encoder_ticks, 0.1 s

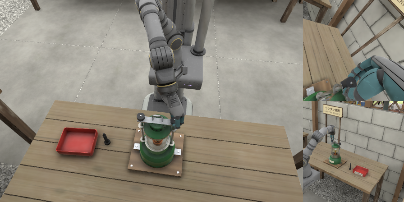R joints 55 28 72 88 -19 48 -12, 548 58 288, -1 -1 -100, 88 47 -1, 19, tips 11 22 104, 18 54 105, 3 55 105. Torso joints 476. Base. Camera 907 44 868, -59 -11 -80, -15 99 -2
2669,2366,2869,3054,1828,2589,1906,19,11,22,104,18,54,105,3,55,105,476,0,0,2048

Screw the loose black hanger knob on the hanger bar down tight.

2479,2218,2661,3102,1690,2573,2420,4,15,46,96,17,39,100,4,48,102,476,0,0,2048
